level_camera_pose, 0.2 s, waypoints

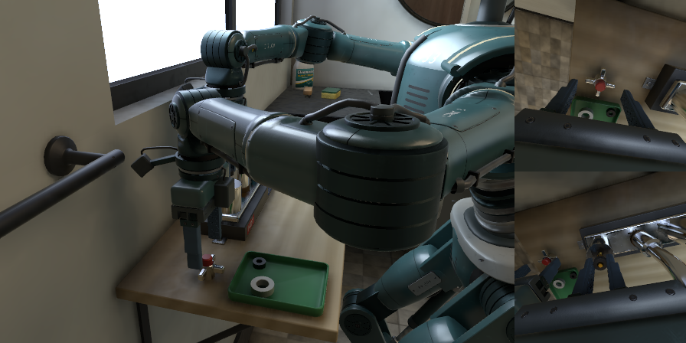R -52 266 652, 1 100 -1, 25 0 97, 21. L -76 334 503, 1 100 0, 25 0 97, 72. Base. Camera 392, 0 38 92, 100 -1 0
R487567413501600499525500597021 L481583376501600500525500597072 B500500500

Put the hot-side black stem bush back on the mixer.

R487569413501600499525501597013 L481584376501600500525500597072
